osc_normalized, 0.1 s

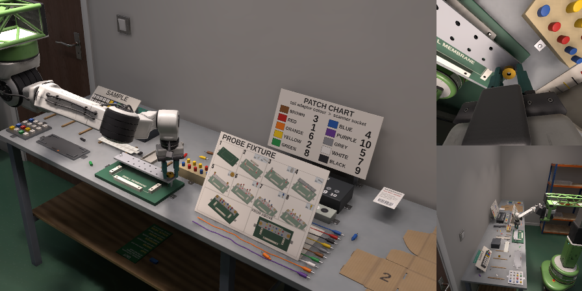R 705 -279 69, 0 0 -100, 78 -63 0, 33. Base. Camera -480 -1333 1079, 71 50 -49, 59 -81 3

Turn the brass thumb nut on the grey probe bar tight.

[0.000, 0.000, 0.000, 0.001, 0.001, 0.354, 0.31, 0.000, 0.000, 0.000]
